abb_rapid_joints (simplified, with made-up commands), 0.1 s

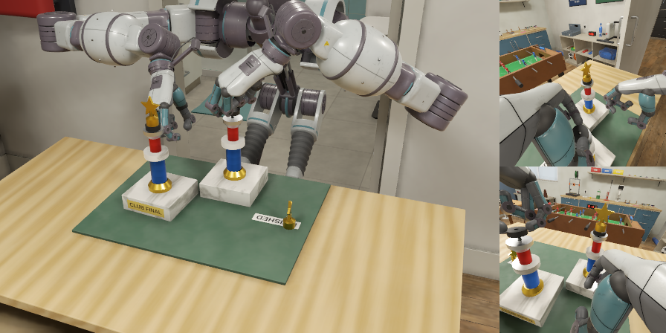R joints 131 49 -85 128 -117 68 -88, 673 -15 958, 0 41 -91, 100 1 0, 23, tips 24 28 133, 25 88 135, 9 55 93. L joints 114 50 -50 108 96 -83 35, 698 131 1058, -28 -31 -91, -86 50 10, 14, tips 25 -33 133, 26 -81 135, 9 -55 79. Torso joints 272. Camera 1710 580 1558, -80 -32 -51, -36 93 -1
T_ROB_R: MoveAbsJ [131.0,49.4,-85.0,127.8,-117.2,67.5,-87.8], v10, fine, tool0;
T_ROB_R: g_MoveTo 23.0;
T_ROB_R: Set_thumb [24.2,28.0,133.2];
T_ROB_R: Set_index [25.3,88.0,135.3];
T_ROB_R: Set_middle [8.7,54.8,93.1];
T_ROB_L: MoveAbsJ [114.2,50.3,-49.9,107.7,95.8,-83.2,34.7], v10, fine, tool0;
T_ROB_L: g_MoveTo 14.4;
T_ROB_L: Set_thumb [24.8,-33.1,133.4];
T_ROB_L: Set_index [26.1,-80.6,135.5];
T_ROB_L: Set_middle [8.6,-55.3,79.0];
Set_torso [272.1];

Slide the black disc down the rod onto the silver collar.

T_ROB_R: g_MoveTo 23.1;
T_ROB_R: Set_thumb [24.1,28.0,133.2];
T_ROB_R: Set_index [25.3,88.2,135.3];
T_ROB_R: Set_middle [8.7,54.9,93.1];
T_ROB_L: g_MoveTo 13.0;
T_ROB_L: Set_thumb [23.8,-33.2,132.3];
T_ROB_L: Set_index [26.1,-77.7,133.5];
T_ROB_L: Set_middle [8.6,-55.3,81.0];
